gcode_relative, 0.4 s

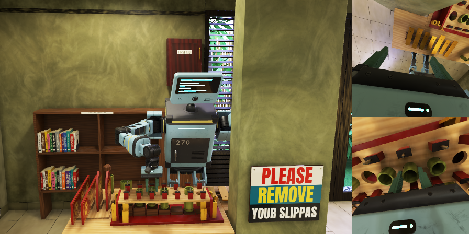R 599 -262 890, 0 0 -100, 0 -100 0, 39. L 430 266 1233, 0 0 -100, 0 -100 0, 110. Base. Camera 2142 -248 1538, -98 7 -17, 7 100 1

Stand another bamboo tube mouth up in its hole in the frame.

T1 G91 G1 X0.1 Y-0.2 Z-4.4 A0.0 B0.1 C0.0 S53.9
